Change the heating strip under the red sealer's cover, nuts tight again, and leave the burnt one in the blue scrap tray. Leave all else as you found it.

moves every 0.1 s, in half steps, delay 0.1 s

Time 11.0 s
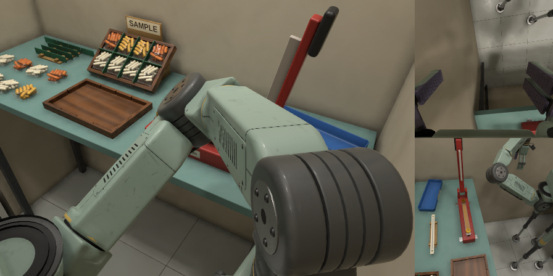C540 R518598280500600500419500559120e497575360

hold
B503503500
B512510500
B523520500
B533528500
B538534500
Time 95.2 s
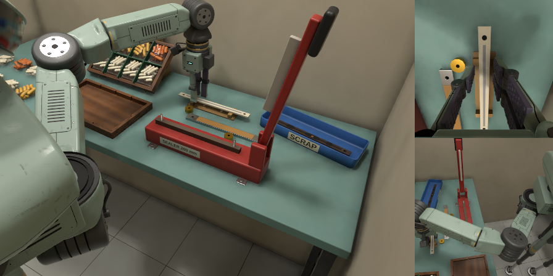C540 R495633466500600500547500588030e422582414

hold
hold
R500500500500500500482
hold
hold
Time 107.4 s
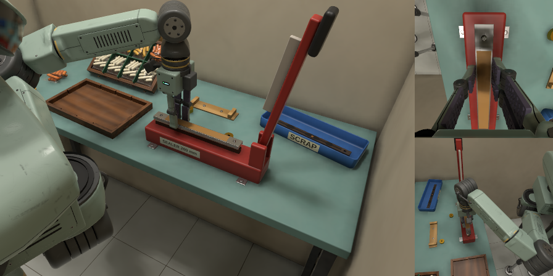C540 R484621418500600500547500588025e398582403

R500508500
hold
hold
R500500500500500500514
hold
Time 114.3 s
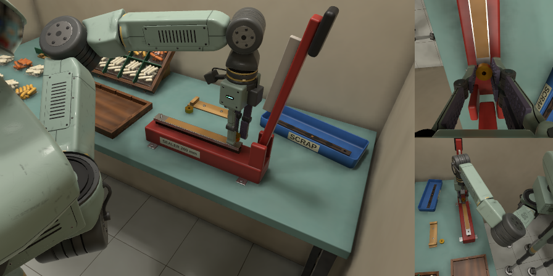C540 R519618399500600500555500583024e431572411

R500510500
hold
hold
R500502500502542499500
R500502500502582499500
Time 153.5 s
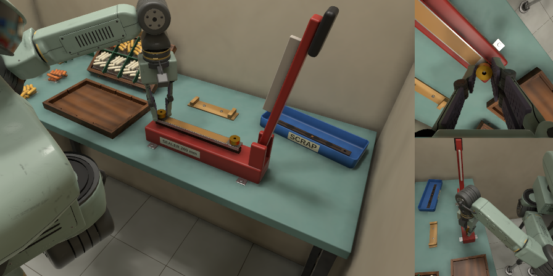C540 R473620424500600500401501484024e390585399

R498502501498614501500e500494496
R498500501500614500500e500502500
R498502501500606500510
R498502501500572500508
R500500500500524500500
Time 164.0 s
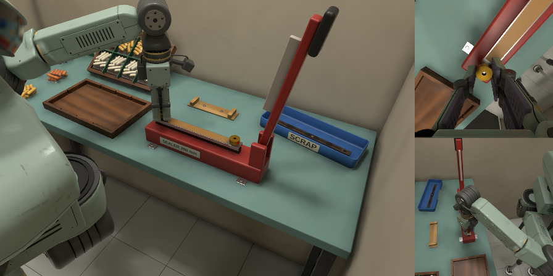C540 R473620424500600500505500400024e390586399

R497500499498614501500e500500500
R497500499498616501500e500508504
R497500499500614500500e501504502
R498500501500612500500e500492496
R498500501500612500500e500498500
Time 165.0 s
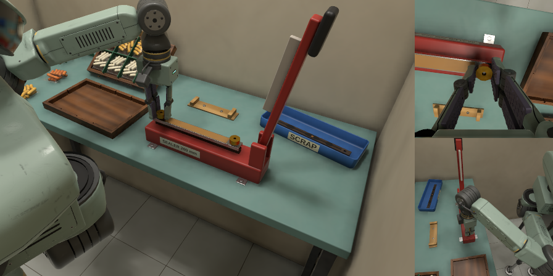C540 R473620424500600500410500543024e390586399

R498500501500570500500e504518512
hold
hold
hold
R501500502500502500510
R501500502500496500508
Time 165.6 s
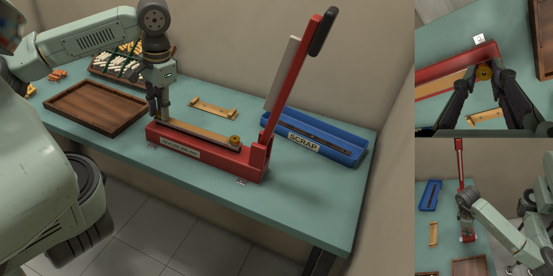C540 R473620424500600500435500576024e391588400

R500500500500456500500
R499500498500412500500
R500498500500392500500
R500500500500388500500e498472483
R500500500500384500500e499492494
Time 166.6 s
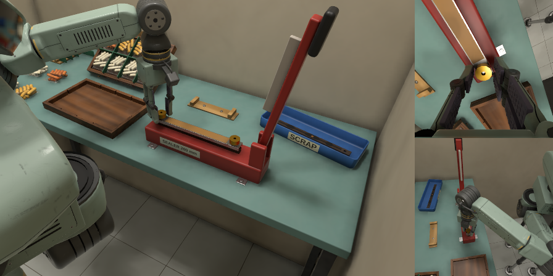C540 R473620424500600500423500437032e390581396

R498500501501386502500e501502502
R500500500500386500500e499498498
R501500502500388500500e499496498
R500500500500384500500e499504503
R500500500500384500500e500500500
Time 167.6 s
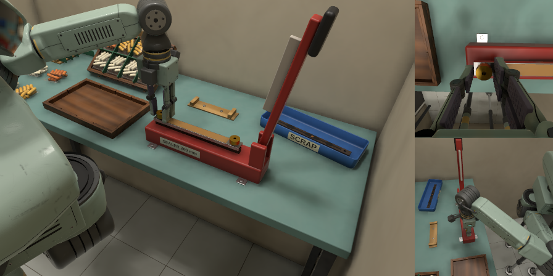C540 R473620424500600500593500463032e390581396

R500500500500386500500e501502502
R500500500500388500500e502496499
R500500500500386500500e501500502
R500500500500394500482e502504504
R500500500500428500500e501504502
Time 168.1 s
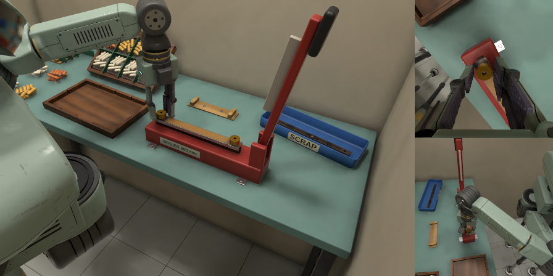C540 R473620424500600500579500562032e390581396

R500500500500470500500
hold
R500500500500510500500
R500500500500548500500
R500500500500588500500
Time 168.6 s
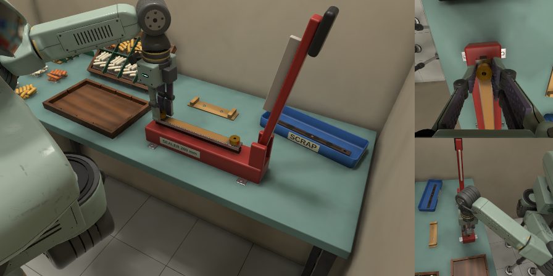C540 R473620424500600500557500582024e390581396

R500500500500608500500e504524516
R500500500500610500500e499496498
R500500500500610500500e501494497
R500500500500610500500e500500500
R500500500500612500500e500500500
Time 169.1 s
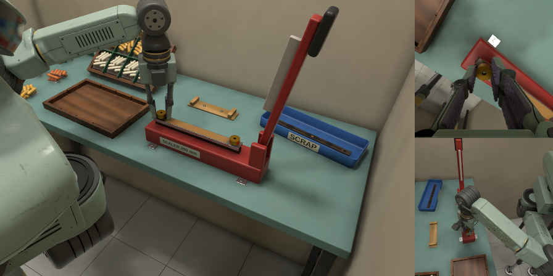C540 R473620424500600500600500506024e390585399

R500500500500612500500e502506504
R500500500500610500500e501502502
R499500498500610500500e500492496
R499500498500612500500e500500500
R499500498500612500500e500500500
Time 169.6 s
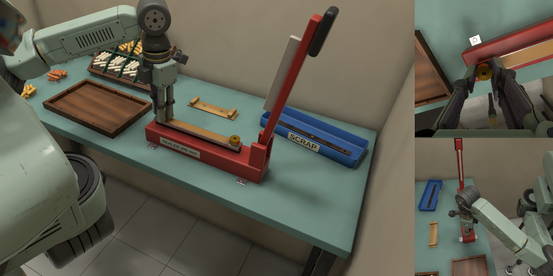C540 R473620424500600500559500419024e390585399

R499500498500614500500e501504502
R499500498500610500500e501502502
R499500498498612501500e500500500
R499500498500612500500e499498498
R498500501500614500500e501496497
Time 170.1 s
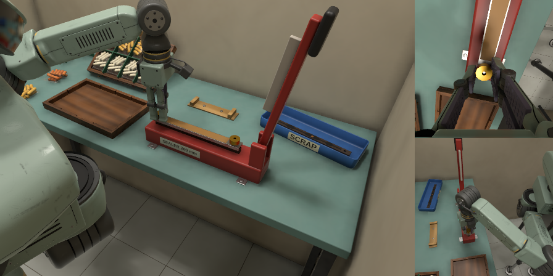C540 R473620424500600500453500412024e390586399

R498500501500608500500e499498498
R498500501500592500500e499498498
R498500501500576500500
R498500501500558500500e500500500
R498500501500544500500e501486493
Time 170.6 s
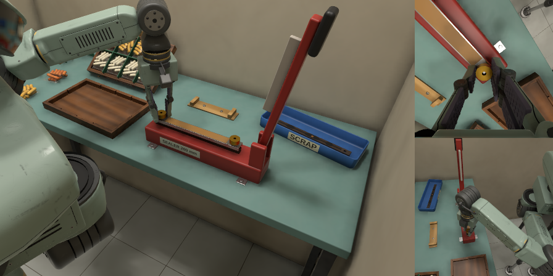C540 R473620424500600500405500470024e390586399

R498500501501526502500
R498500501501512502500
hold
hold
R498500501500524500500
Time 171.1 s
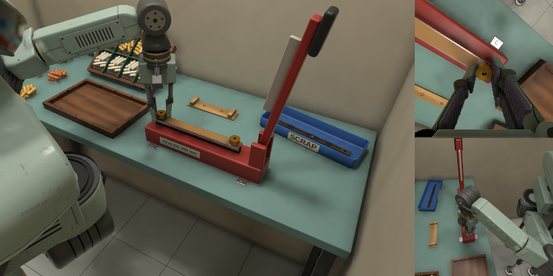C540 R473620424500600500400500490024e390585398

R498500501500544500500
R498500501500534500500
hold
hold
R500500500501500502520
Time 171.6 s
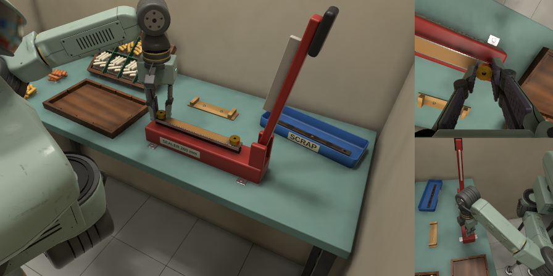C540 R473620424501600500401501511024e391588400

hold
hold
hold
hold
hold
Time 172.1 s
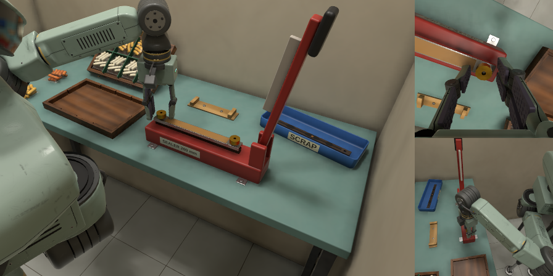C540 R473620424500600500401500511044e391588400

R500498500
R500488500
R500474500
R498454501502498499500e504472491
R496440505504494498500e504466487
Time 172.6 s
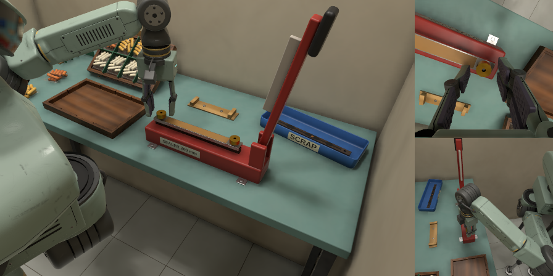C540 R473617424500600500401500511044e391586400

R490440512510486497500e499464480
R485452519514478497500e492472477
R483462523519472497500e488486481
R483472523520470494500e485496483
R483480523521470493500e478498480
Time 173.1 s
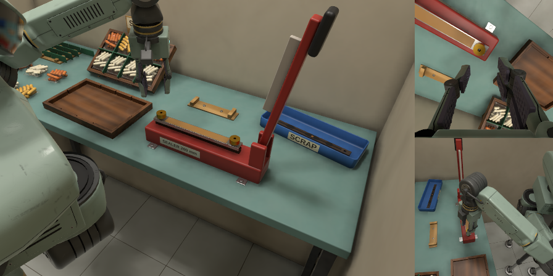C540 R470603428502599512400502494044e391579396

R481482524522470491500e477506483
R483484523520472490500e478508484
R481486524520472490500e478504480
R481486524521472489500
R482484521520472487500
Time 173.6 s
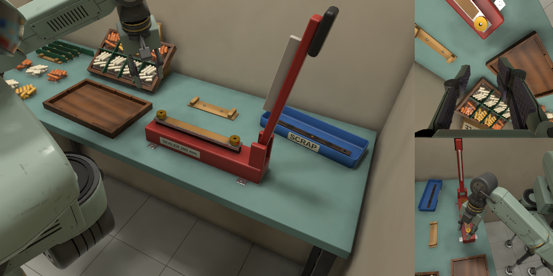C540 R464599434504595531406514469044e385580391

R483484523519472485500
R483484523519474485500
R483486520518476486500
R484488517516480487500
R490492512511486490500
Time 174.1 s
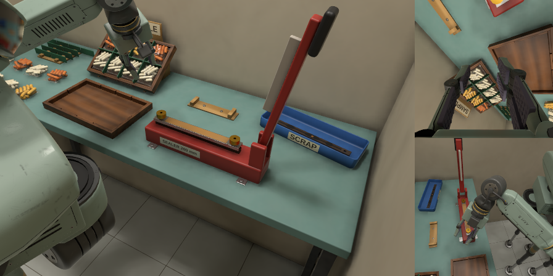C540 R460595440506587548419533452044e379580384

R493494508506490495500
hold
hold
hold
hold
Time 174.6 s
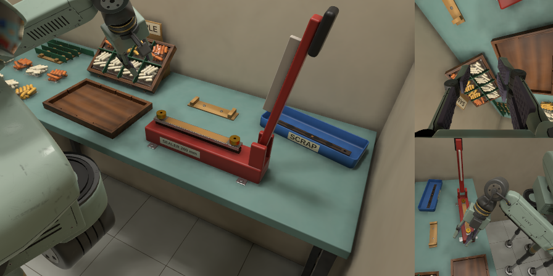C540 R459594441507585552423538448044e378581383

hold
hold
hold
hold
hold
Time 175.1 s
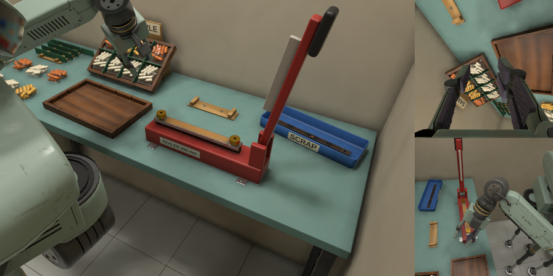C540 R459594441507585552423538448044e378581383

done
